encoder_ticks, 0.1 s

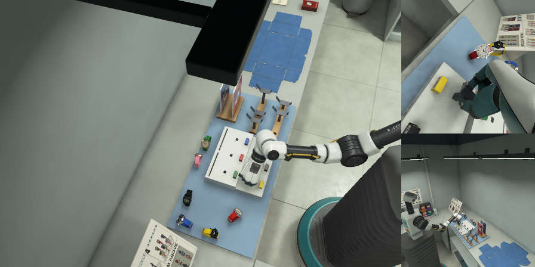R joints 41 -9 62 22 -80 -72, 612 -72 68, 18 -9 -98, 30 95 -3, 3, tips 16 32 124, 16 56 125, 7 45 63, -10 43 56, -22 42 51. Torso joints 450. Base. Camera 696 453 1397, 9 -49 -87, -100 -7 -7
2513,1945,2756,2295,1135,1232,3,16,32,124,16,56,125,7,45,63,-10,43,56,-22,42,51,450,0,0,2048

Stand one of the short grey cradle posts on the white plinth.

2465,1956,2824,2334,1161,1205,0,17,43,121,17,46,122,7,45,63,-10,43,56,-21,42,51,450,0,0,2048
